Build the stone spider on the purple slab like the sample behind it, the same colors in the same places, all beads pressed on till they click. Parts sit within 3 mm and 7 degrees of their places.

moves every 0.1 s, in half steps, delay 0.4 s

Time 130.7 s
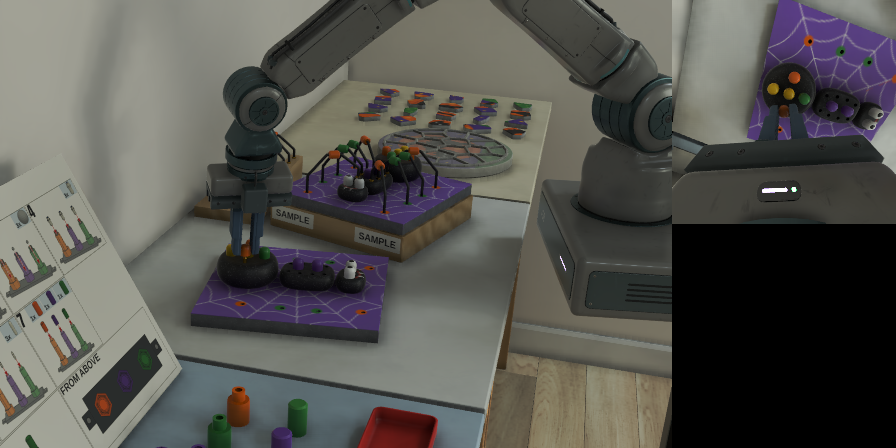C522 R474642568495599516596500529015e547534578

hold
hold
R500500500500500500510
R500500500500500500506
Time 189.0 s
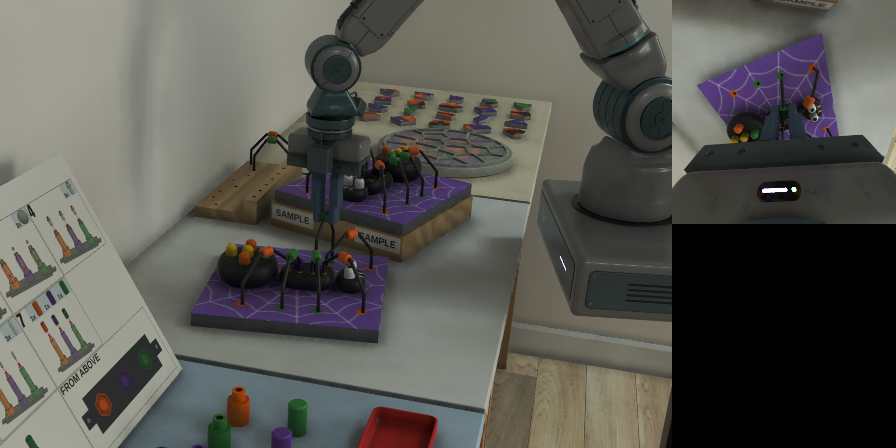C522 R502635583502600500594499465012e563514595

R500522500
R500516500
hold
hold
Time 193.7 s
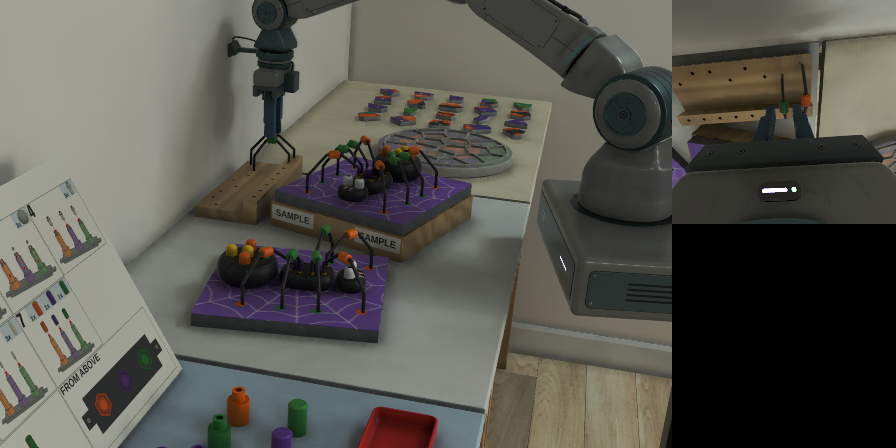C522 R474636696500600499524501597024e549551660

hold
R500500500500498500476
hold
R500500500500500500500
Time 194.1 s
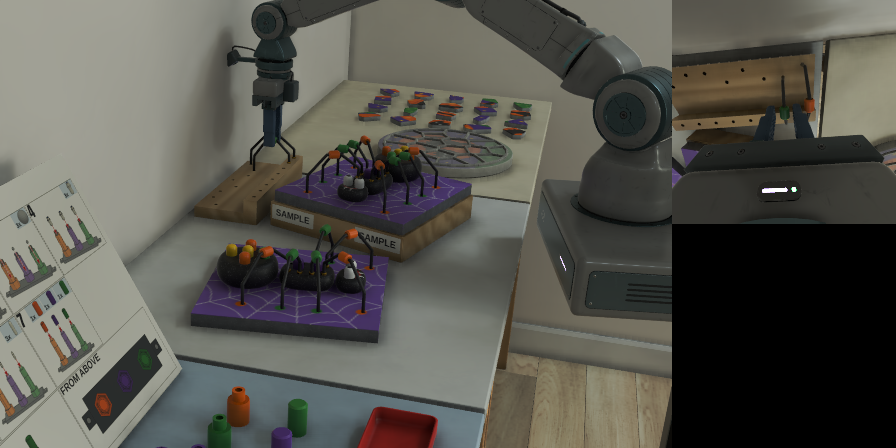C522 R474640696501600499524501597024e549552661

hold
hold
hold
R500490500
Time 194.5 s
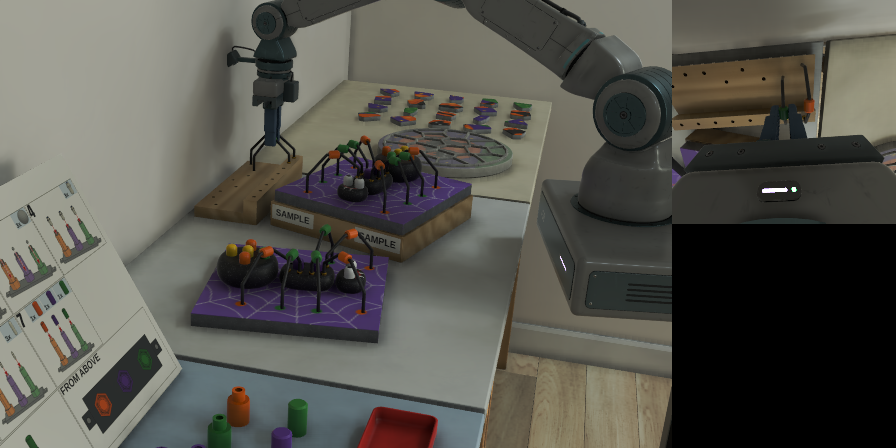C522 R474640696500600499524501597012e549552661

R500482500
R500468500
R501458497
R501440493500502500500
R503430480500506500500
R509424450500516500500
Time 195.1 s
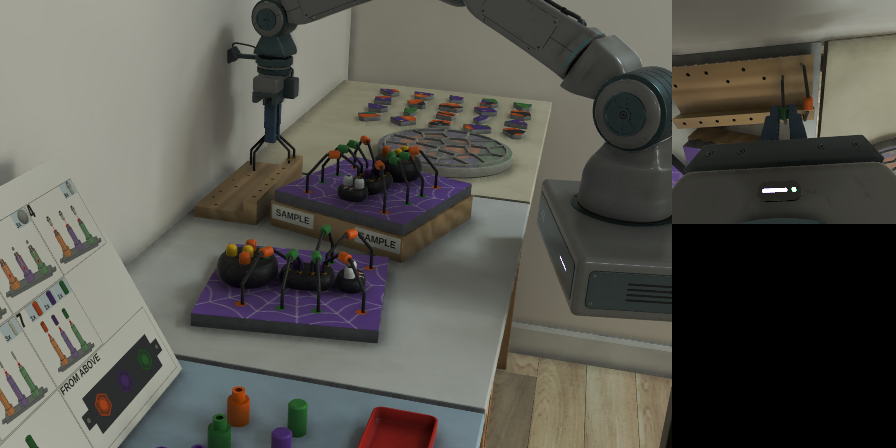C522 R474638696500600499524501597012e549551660

R515428419500524500500e530422459
R519446389500534500500
R520470375499538498500
R521488368497540499500
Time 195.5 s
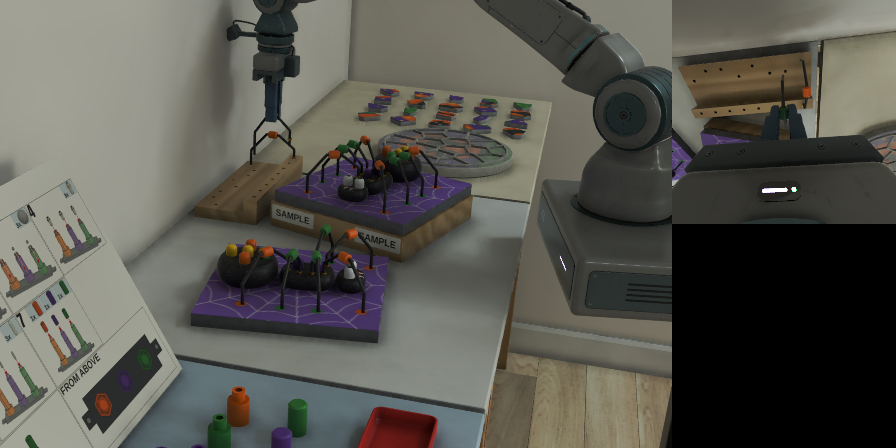C522 R474626693500600499527501596012e551546658

R522496365500542500500
R524498366500542500500
R523500367500542500500
R521500368498542501500
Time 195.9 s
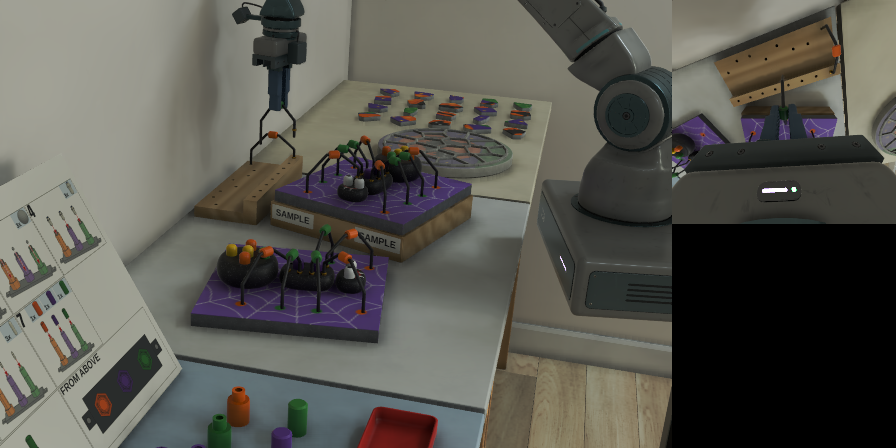C522 R478617672500600499548500588012e557530648

R523500367498542501500
R522498365498542501500e515474439
R523500367499542498500
R521500368499542498500
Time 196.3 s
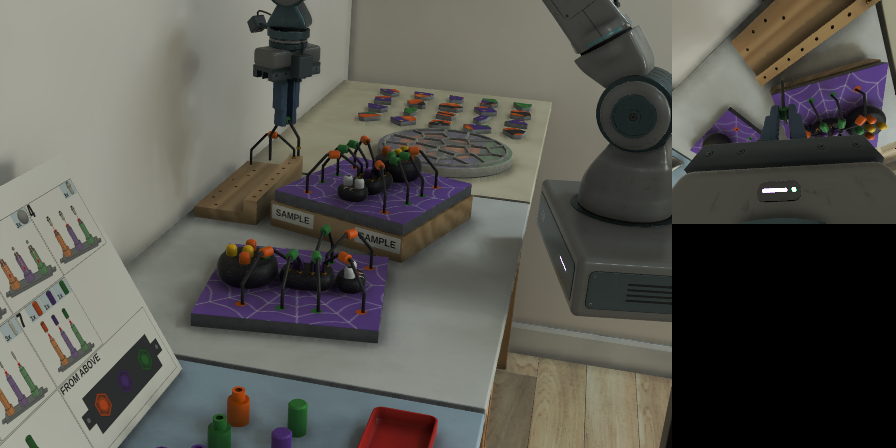C522 R483617645500600500571500570012e560519633

R523502367500540500500
R523510367500540500500
R522522374500540500500
R516544396500534500500
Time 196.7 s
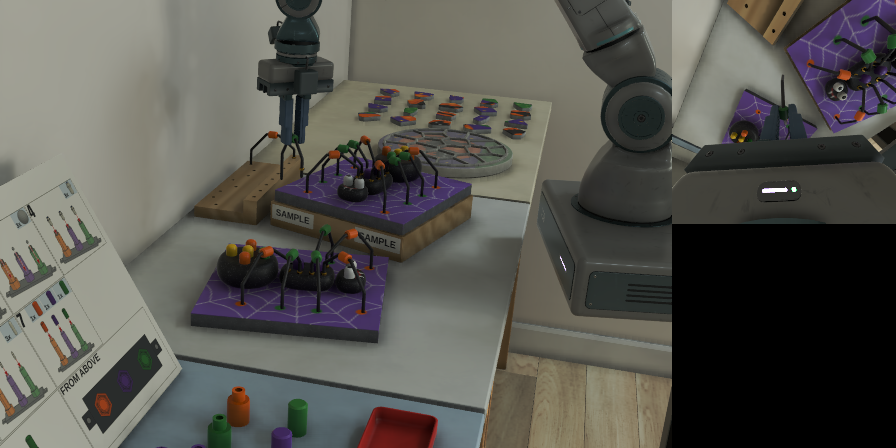C522 R488617619500600500588500547012e564514620

R511560421498526501500
R507562455498514501500
R505554479498506501500
R502538495500502500500
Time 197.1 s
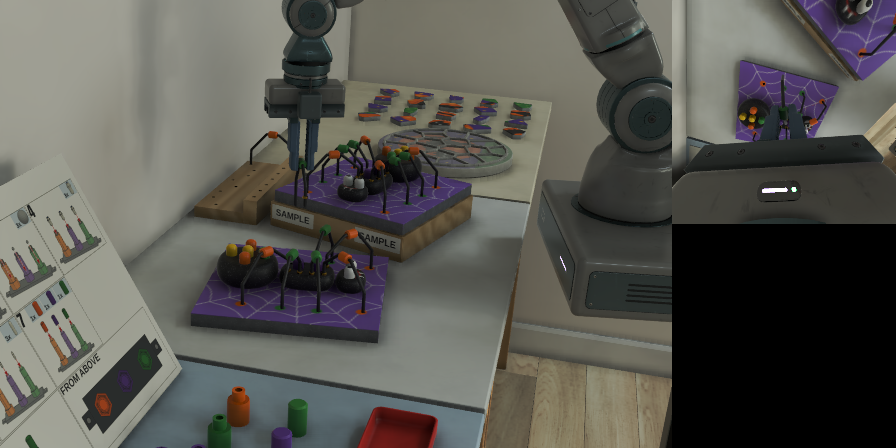C522 R492620593500600501598500521012e565512607

R501524497
R498512501
R501508502
hold
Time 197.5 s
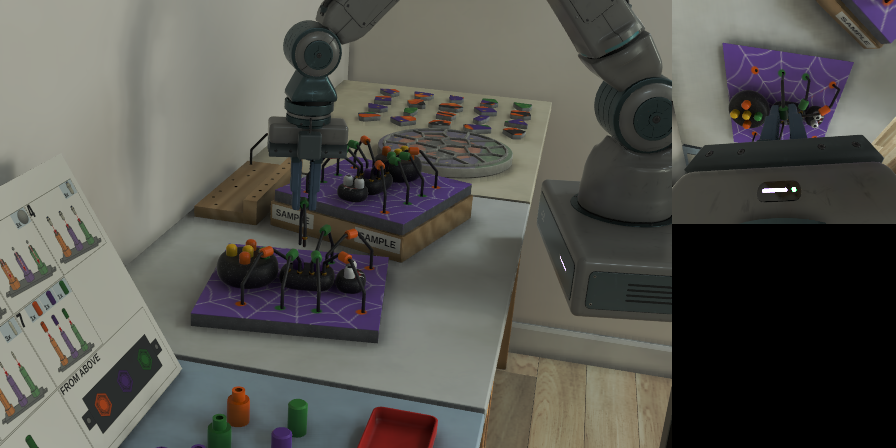C522 R494631584500600500599500512012e560516601

R500500500
hold
hold
hold
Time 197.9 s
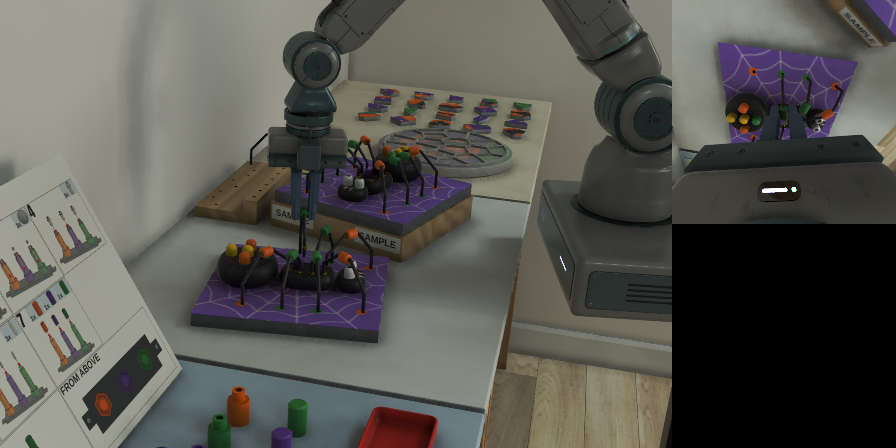C522 R494634584500600500599500511012e558517601

R498504501
R498510501
R498512501
R500512500
R500510500
R500512500
R500516500
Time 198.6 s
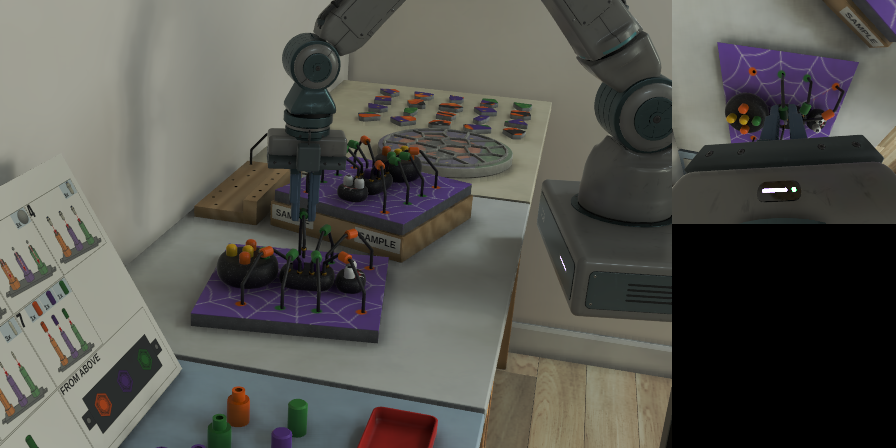C522 R493635584500600500599500511012e558518600

R501520502
R500516500
hold
hold
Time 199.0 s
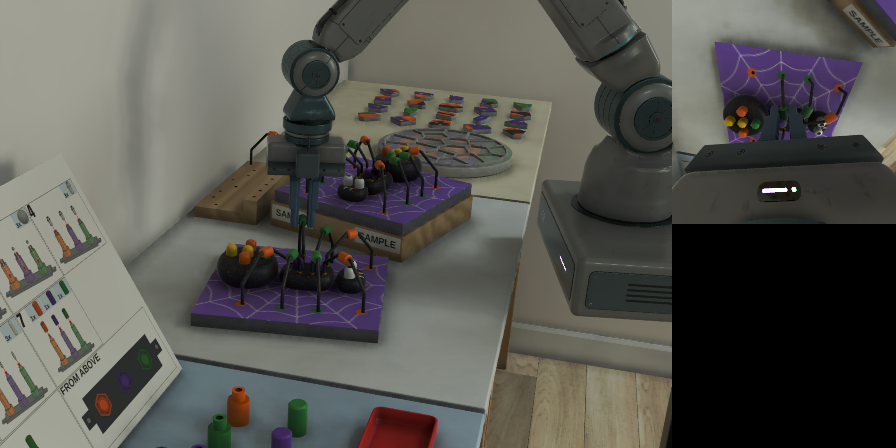C522 R493637584500600500599500511012e556519600

hold
R500500500500500500510
R500500500500500500507
hold
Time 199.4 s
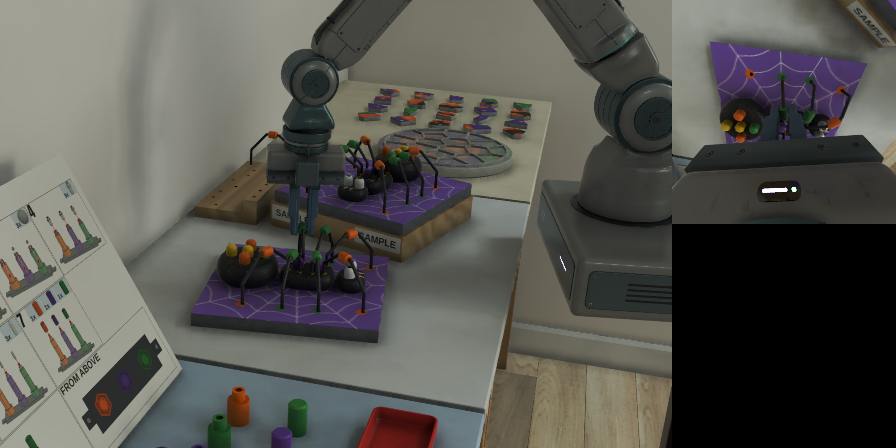C522 R493640584500600500599500511012e555520600

hold
hold
hold
R502484499e508492510
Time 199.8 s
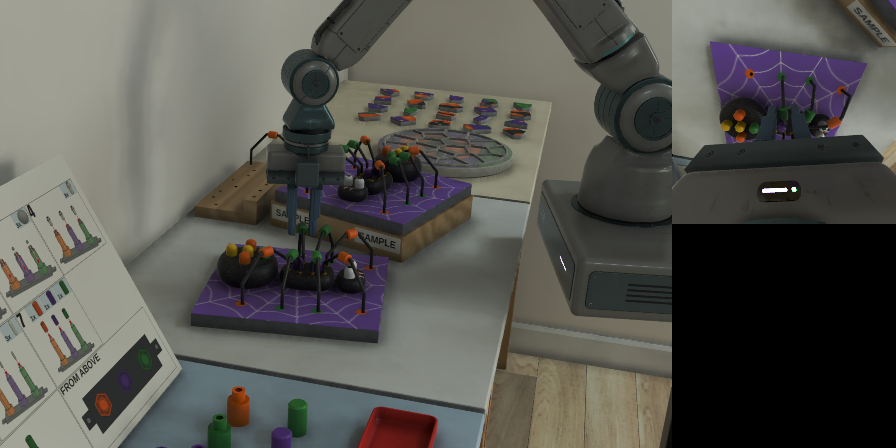C522 R493640584500600500599500511019e555520600

R502468504500498500500
R497452524500494500500
R493452549500486500500
R486462587502476499500
R483480619503466501505
R480492639503462501500
R479496644503460501500
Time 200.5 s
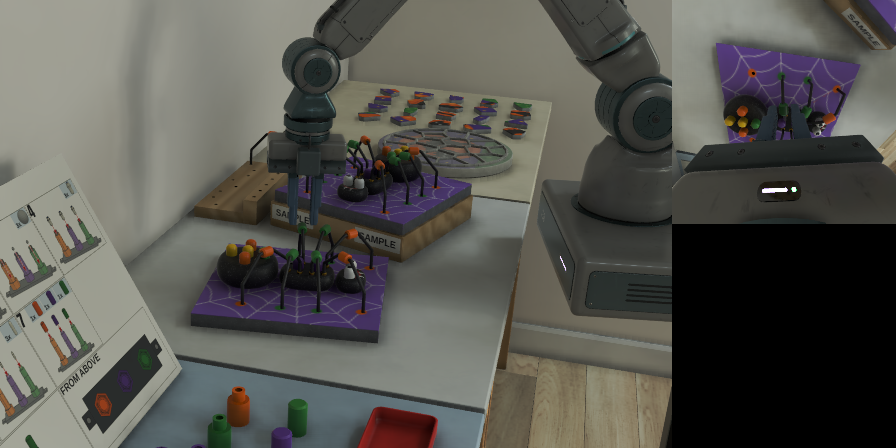C522 R493635586500600500599500513019e557518602

R479496644503460501500
R478496642503458501500
R479496641503458501500e498522579
R479496641503458501500e498526579
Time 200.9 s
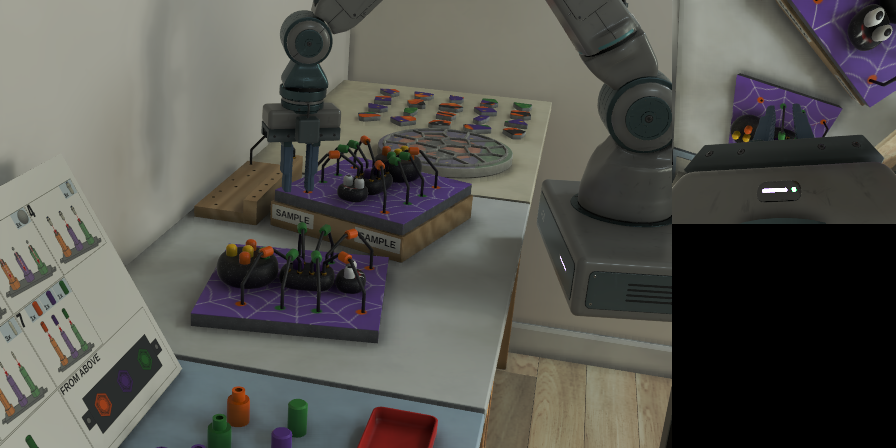C522 R490629607499600501594500533024e559516613

R479496644504460503500e498530579
R478496642504460503500
R478496642504460503500
R478496642504458503500
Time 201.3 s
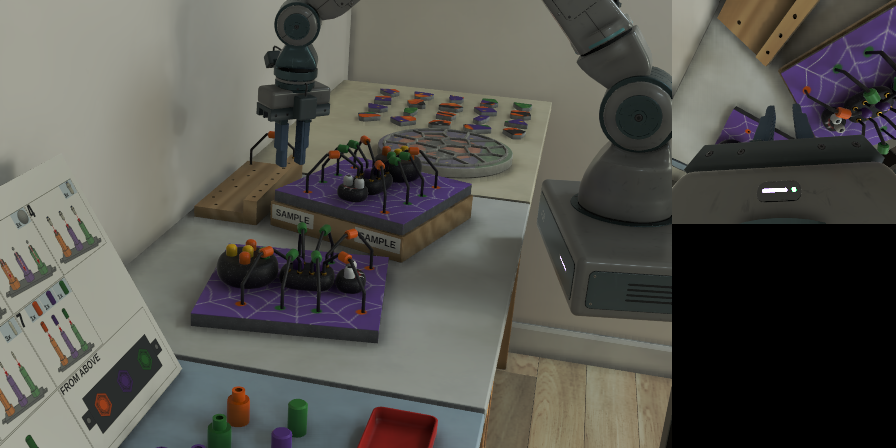C522 R485629635498600502581500558024e558519628

R479496641502458504500
R478496640502460504500
R479496632501462502500
R481500620503466501500
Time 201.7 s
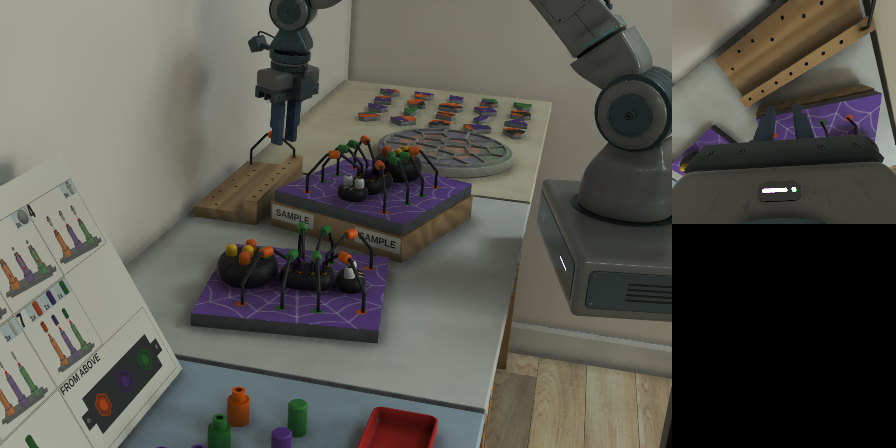C522 R481628663496600503562500579024e558526643

R486512592501474502500
R491522562502482504500
R495526532501490502500
R497520511
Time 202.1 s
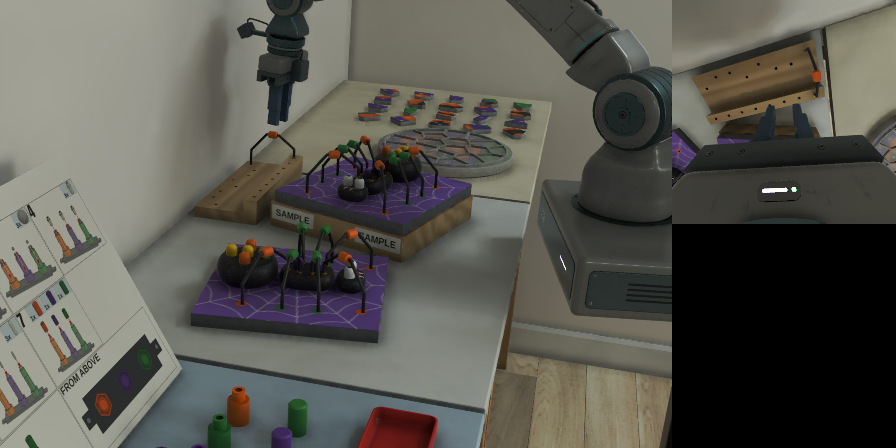C522 R476627691494600502538501593024e556538658

R499514498
R499508498
hold
hold
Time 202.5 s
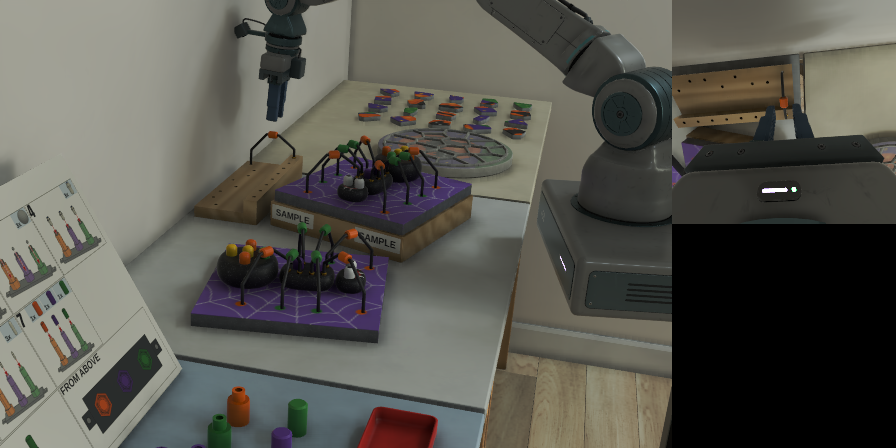C522 R474630705492600501524501597024e554549665

hold
R499512498
R498524496
R496534497
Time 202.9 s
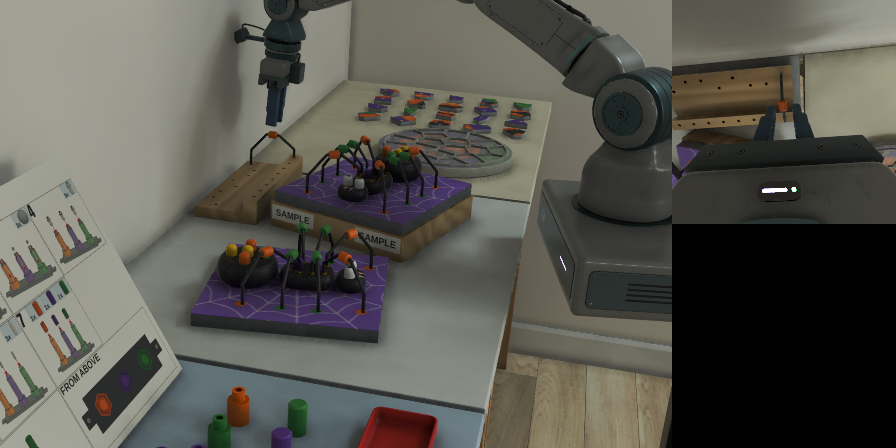C522 R474633705492600501524501597024e554550665

R497532499
R500526500
R500516500
hold
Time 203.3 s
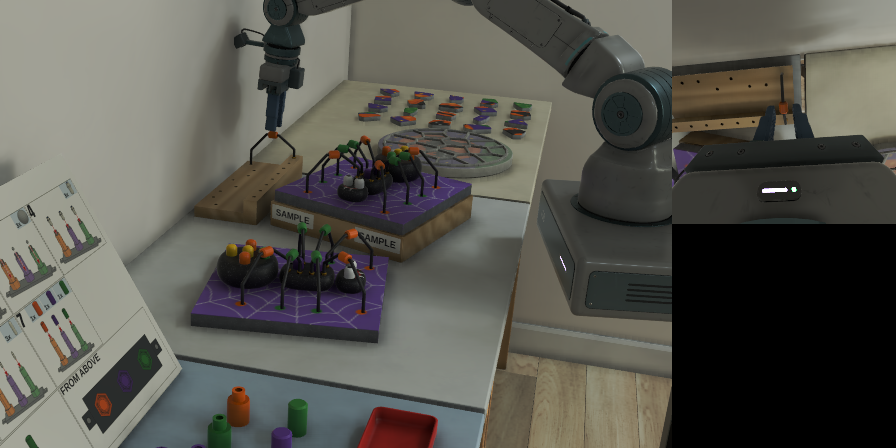C522 R474636705492600501524501597024e553551665

hold
R500500500501500502476
hold
hold
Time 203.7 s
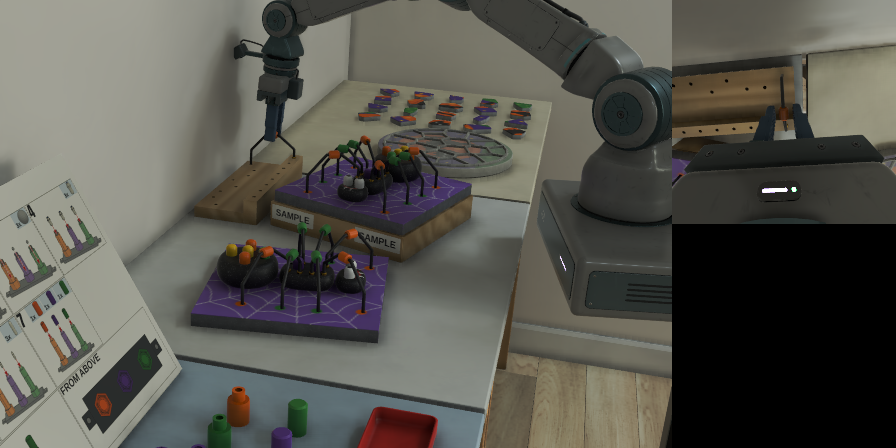C522 R474640705492600501524501597024e552553666

hold
hold
hold
R500492500
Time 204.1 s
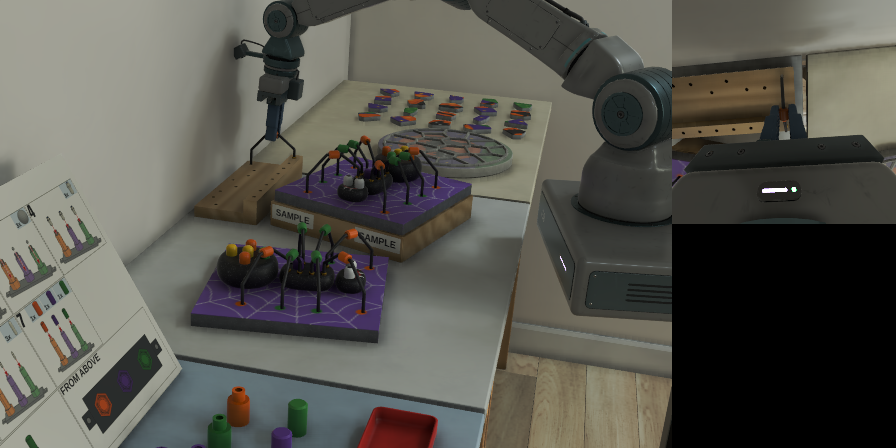C522 R474640705492600502524501597012e552553666

R500482500e506494503
R500468500
R503460496
R503456476500504500500
R505460447500510500500
R506468412500516500500
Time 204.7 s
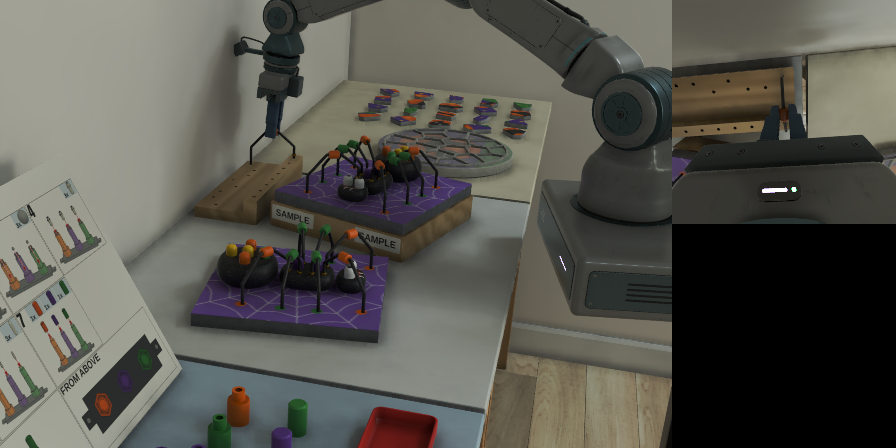C522 R473638705492600502524500597012e553552666

R508478386500520500500
R509484372499522498500
R512484368499524498500
R511484366500526500500
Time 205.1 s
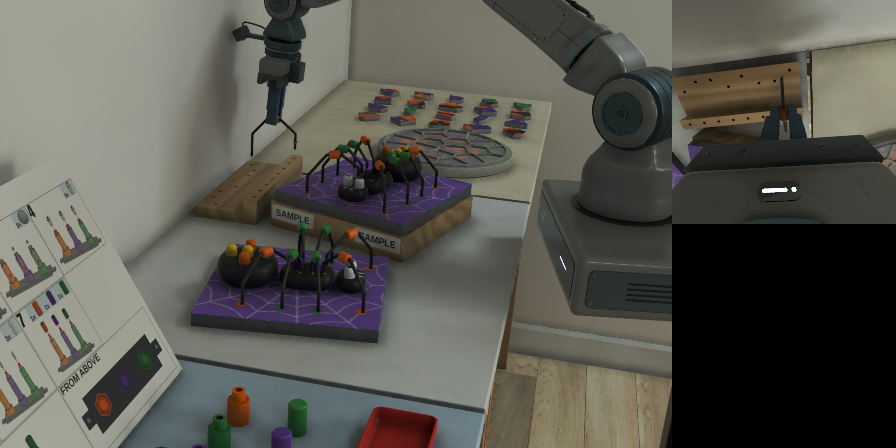C522 R474630698491600502528500596012e555546663

R511484366500526500500e510450431
R510484364500524500500e509458433
R512486368499524498500
R511484366500524500500
